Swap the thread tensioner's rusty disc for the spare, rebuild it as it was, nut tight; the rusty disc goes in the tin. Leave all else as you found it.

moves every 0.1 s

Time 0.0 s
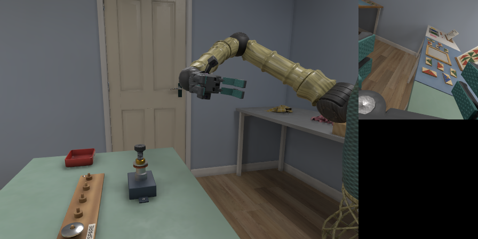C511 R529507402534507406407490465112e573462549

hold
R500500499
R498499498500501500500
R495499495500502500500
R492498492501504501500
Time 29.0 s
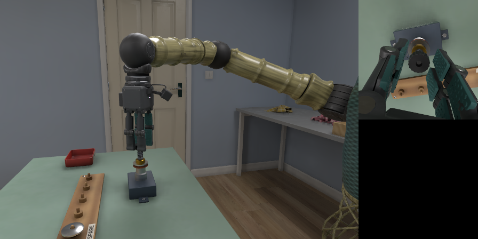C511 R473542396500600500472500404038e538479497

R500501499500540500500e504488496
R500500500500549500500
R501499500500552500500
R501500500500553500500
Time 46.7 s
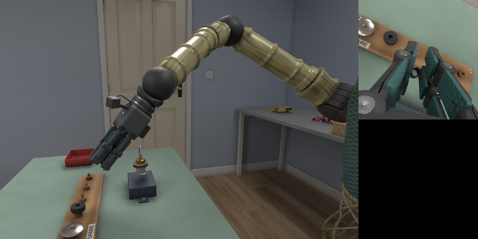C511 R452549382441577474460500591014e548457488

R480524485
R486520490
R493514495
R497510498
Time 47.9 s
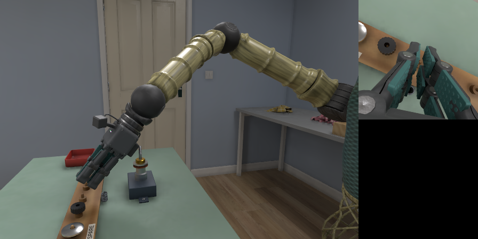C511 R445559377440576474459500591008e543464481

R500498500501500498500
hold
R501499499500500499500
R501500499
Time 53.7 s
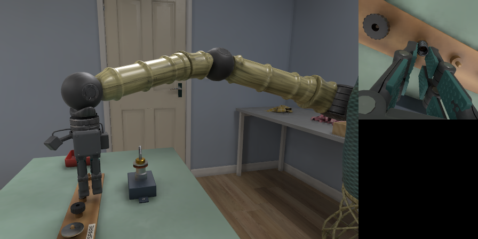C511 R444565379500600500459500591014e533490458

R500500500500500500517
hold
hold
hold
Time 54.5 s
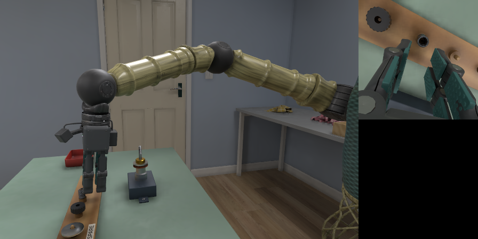C511 R447562381488599496460499592032e534484467

R527478516493500516500
R533476520492500516500e524452557
R535477521492500516507
R533480520492501515500
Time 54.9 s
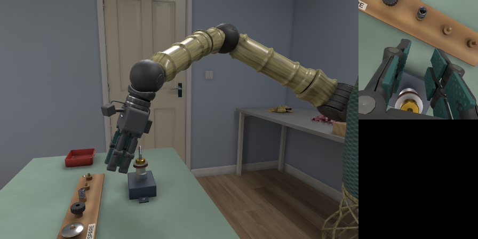C511 R461553390463592485460499592037e544464490

R528485517493501515500
R523488514493500516500
R518493509494500514500
R512498505495500511500
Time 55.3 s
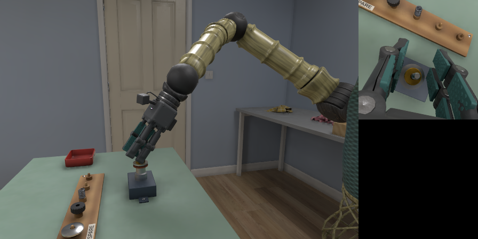C511 R470548395444579477461500592039e555450502

R506501502496500507500
R502501501498500503500
hold
hold
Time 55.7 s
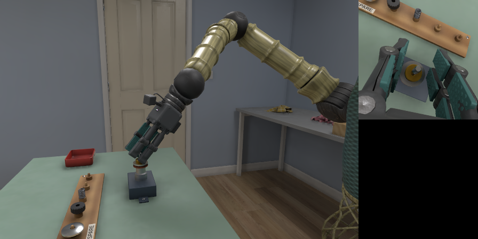C511 R471549396440576474461500592038e557449504

hold
hold
R500500500500500500494
R500500499500500500479
hold
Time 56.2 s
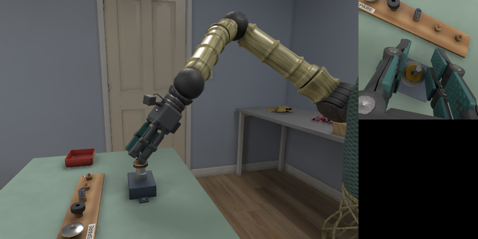C511 R471549396440576474461501592025e557449504

hold
R500500500
R500499500
R500495500500499500504
R500488500500498500500
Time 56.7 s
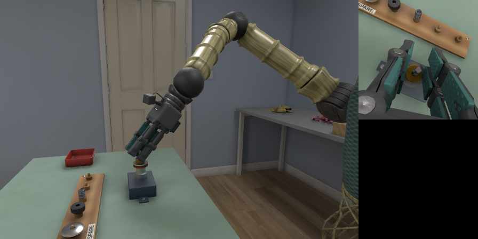C511 R471548396441576474461501592024e557449504

R500478500501497500500
R500471500501497500500
R500471500500497500500
R499477500500497500500
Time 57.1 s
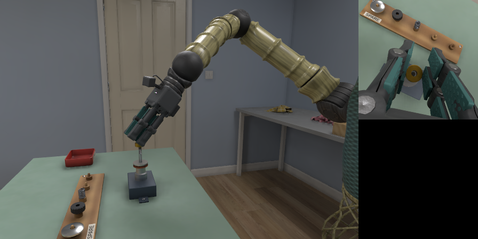C511 R471537396442576472457500590024e560446507

R492487499500496500500
R483496498500496500500
R471507498500497500500
R462516498500497501500
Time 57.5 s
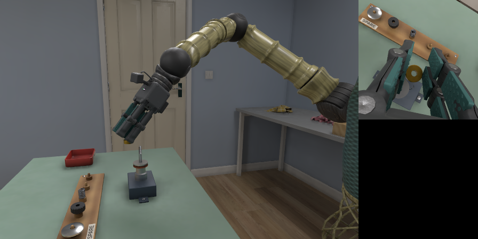C511 R464535395444577469452500588024e558450508

R458524497500496501500
R459528497500496501500
R464532497499497500500
R472534498499497501500
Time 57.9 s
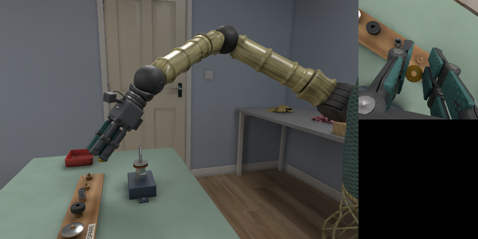C511 R445549394446577466447501585024e547463503

R482532499500496501500
R491527499500496501500
R497518499
R501511499500498500500
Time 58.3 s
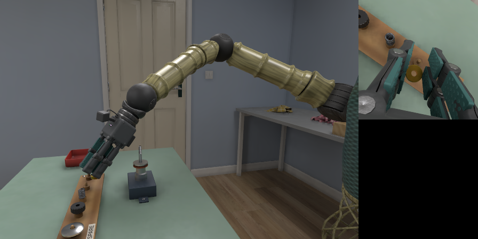C511 R441559394447576463443500582024e543471502

R501504499
hold
R501500500
R501500500
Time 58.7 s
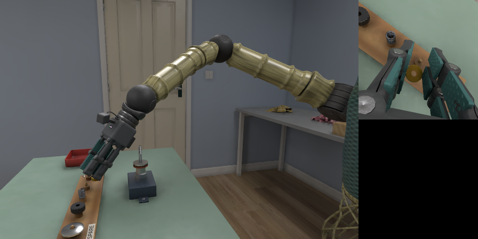C511 R441560394447576463442500582024e542472502

hold
hold
R488501495
R478502492
R482504493
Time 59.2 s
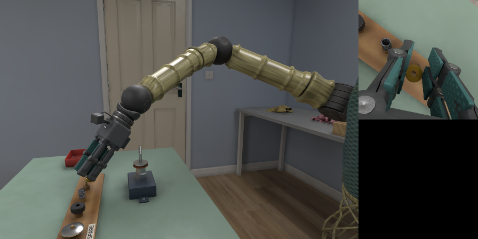C511 R436561392448577463442500582024e540475499

R494503497
R501501500
R502504500
R500507499
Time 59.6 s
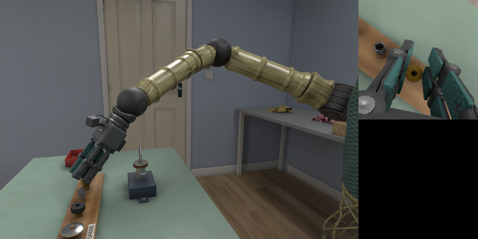C511 R435562392447576463442500582024e539477498

R500508499
hold
hold
hold
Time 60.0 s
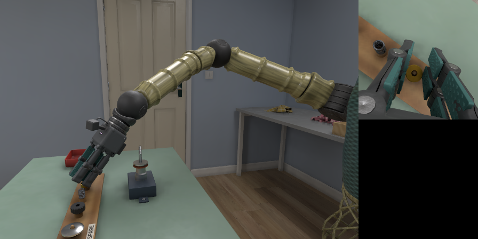C511 R435564391447576463442500582024e539477498

R500502500500500500514
hold
hold
hold
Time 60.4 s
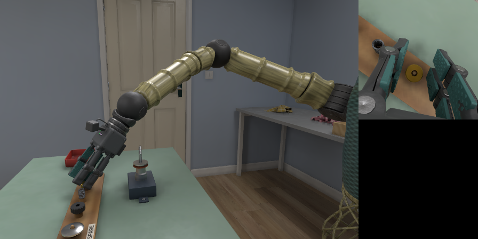C511 R434565392447576463442500582039e539478497

R501498500
R501494500500501500500
R501489500500502500500
R502479500500503500500
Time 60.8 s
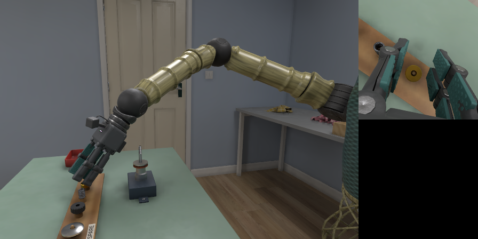C511 R435562392446576464444500583039e540476497

R504470500500504500500
R512465501500504500500
R521465502500504500500e517469505
R532471504500504500500
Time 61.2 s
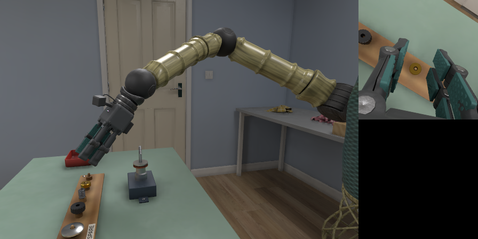C511 R440549392444576466448500586039e545466499

R540478504500504500514
R545487505500504500500
R546495505500504499500
R543504504501504499500
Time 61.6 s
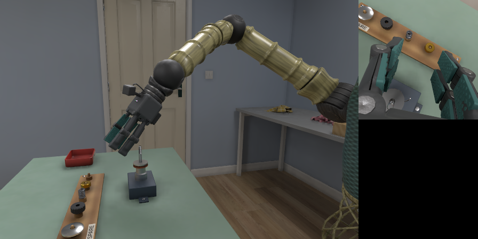C511 R461543395442576470454501589053e554452503

R537510503501504499500
R527515502500504499500
R517517501500504500500
R508516501501503500500
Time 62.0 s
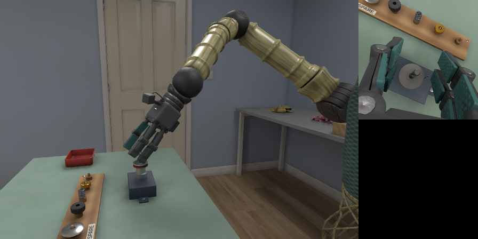C511 R471549396440576474460500592053e557448503

R503510500501502500500
R500504500
R500501500500501499500
hold
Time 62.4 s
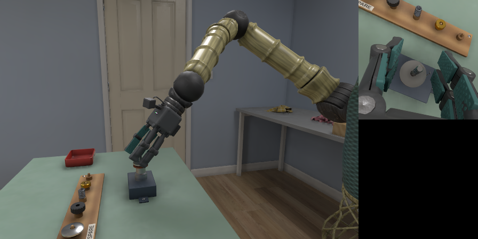C511 R471551396440576475462500592053e557449502

R500500499500500500500
hold
hold
R501499500500500500494
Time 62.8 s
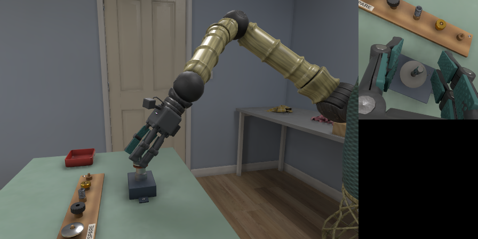C511 R471551396440576475462500592053e557449502

hold
hold
hold
R500500499500500500485
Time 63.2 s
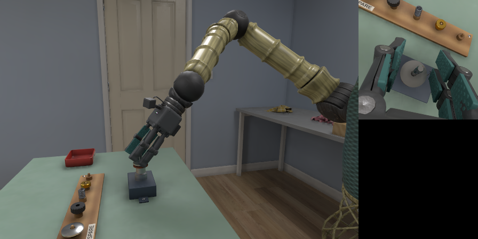C511 R471551396440576475462500592043e557448502

hold
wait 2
R500499500
R500495500
R500489500500501500500
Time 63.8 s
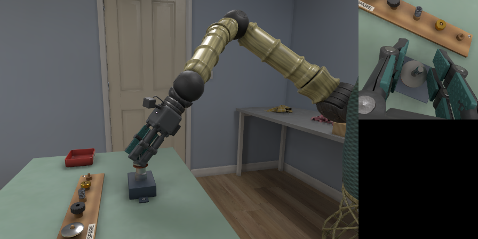C511 R471550396440576475462500592038e557448502

R501479500
R501472500500502500500
R500469500
R499471500500502500500
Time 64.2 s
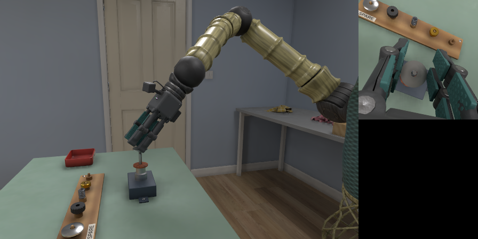C511 R471539396440576476464500593038e561444503

R494477501
R489485503500501500500
R480497505500502500500
R472508507
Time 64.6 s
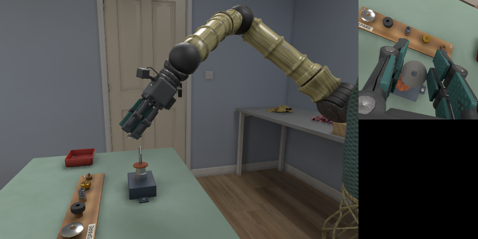C511 R466533397440576478466500594038e561444504

R465518509500501501500
R463524511500502501500
R463529511
R465531509500502500500
